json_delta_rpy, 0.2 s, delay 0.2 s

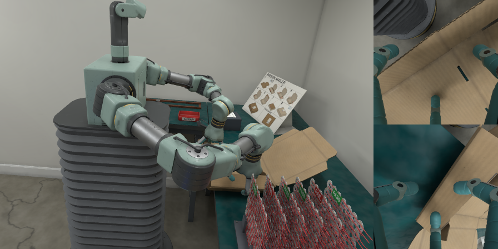R 502 -205 75, 0 29 -96, -1 96 29, 58, tips 0 -37 138, 32 19 139, -33 18 139. L 400 89 28, -17 6 -98, 9 99 4, 120, tips 0 69 146, 59 -34 147, -57 -34 146. Base. Camera 267 -1028 661, 2 91 -41, 100 1 7

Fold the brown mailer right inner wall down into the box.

{"left": {"grip": 0.88}}
